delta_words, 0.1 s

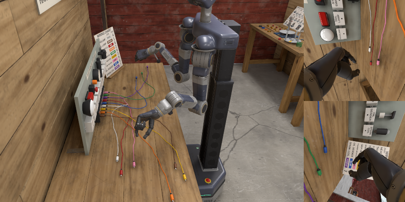R -111 763 1901, -37 64 67, -88 0 -48, 13, tips 15 27 124, 15 67 125, 6 43 74, -10 40 66, -21 40 59. L -52 762 927, -28 64 -71, 93 0 -37, 13, tips 15 -27 124, 15 -67 125, 7 -44 74, -10 -40 66, -21 -39 60. Base. Camera 1733, 0 52 85, 100 0 0

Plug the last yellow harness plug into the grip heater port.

R near 1 tipaway 0 open 1t500500500i500499500m500500500r500500500l500500500 L right 7 down 2 near 5 ccw 1 open 1t501501501i500500500m500500499r500500499l500500500 B500500500
